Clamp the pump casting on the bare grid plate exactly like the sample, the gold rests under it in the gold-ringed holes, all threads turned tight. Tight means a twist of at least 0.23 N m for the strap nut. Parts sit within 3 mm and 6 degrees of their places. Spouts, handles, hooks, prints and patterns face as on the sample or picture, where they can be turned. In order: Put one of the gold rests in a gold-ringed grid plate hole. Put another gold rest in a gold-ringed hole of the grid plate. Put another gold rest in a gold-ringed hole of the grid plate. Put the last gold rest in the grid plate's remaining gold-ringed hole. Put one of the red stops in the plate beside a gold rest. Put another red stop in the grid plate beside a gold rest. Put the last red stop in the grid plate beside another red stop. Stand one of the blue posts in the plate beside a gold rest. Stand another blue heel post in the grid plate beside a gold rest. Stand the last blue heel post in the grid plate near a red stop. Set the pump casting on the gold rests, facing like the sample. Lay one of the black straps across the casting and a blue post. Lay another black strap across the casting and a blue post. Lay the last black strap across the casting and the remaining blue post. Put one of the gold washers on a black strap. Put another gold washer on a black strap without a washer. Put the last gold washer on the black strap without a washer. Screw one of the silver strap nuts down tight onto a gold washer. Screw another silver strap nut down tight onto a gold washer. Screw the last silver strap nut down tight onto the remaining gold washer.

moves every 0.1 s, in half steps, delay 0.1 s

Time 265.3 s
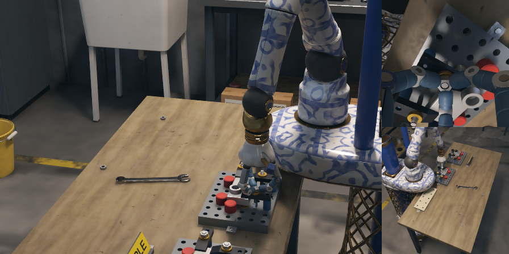C526 R539718597500600500406500534012t500486632i512507632m489507632e565583625

R502500500500608502500
R502500500500608502500i484491487
R502500500502610500500
R502500500502610500500e533506474
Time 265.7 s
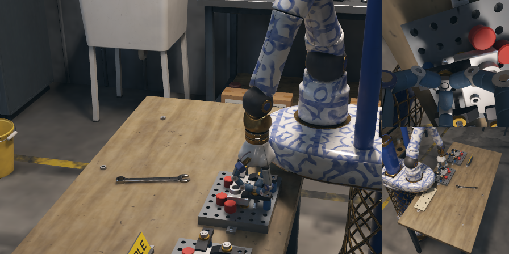C526 R539718597500600500463500593012t500485632i511507632m489507632e570584620

R502500500500606502500t500508494i487493490m513493490
R502500500500590502500t500503498i495498497m505497497
R502498500500568500500t500499500i500500501m499500500
R500498500502538500500t500499500i501501500m499501500
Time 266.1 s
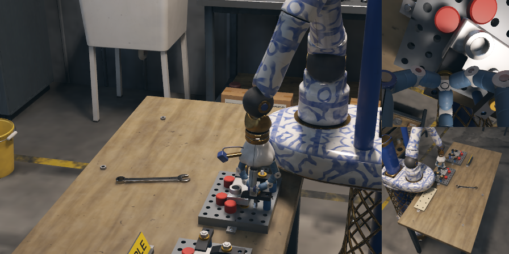C526 R539718597500600500535500594012t500485632i512507632m489507632e576585616

R500500502t500498500i501501500m498501500
Rt500498499i502501499m498501499
Rt500495500i505503500m495503500
Rt500495500m495502500
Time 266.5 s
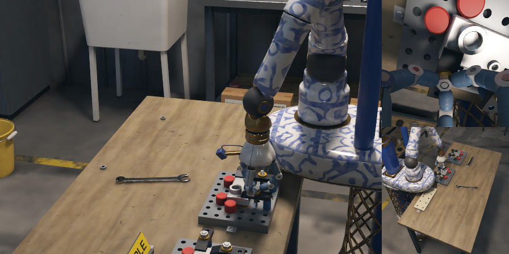C526 R539718597500600501545499590017t500482632i514508632m487509632e577586614

Rt500497500
R500500500500496500500
R500498500498472500500t500501500
R500496498498444500500
